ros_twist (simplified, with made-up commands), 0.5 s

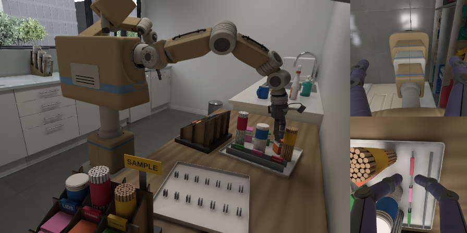R 171 -798 964, 8 -18 -98, -99 14 -10, 18, tips 0 -18 146, 0 17 147. L 348 -5 1112, 0 0 -100, 0 -100 0, 126, tips 0 75 146, 0 -74 147. Base. Camera -720 -841 1309, 81 49 -32, 52 -85 3

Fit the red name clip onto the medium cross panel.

right_twist: {linear: {x: -0.002, y: -0.006, z: -0.068}, angular: {x: -0.01, y: 0.00, z: 0.02}}
right_gripper: {position: 0.019}
right_thumb: {thumb_x: 0.000, thumb_y: 0.000, thumb_z: 0.000}
right_index: {index_x: 0.000, index_y: 0.000, index_z: 0.000}
left_twist: {linear: {x: 0.000, y: 0.000, z: 0.000}, angular: {x: 0.00, y: 0.00, z: 0.00}}
left_gripper: {position: 0.126}
left_thumb: {thumb_x: 0.000, thumb_y: 0.000, thumb_z: 0.000}
left_index: {index_x: 0.000, index_y: 0.000, index_z: 0.000}
cmd_vel: {linear: {x: 0.000, y: 0.000}, angular: {z: 0.000}}
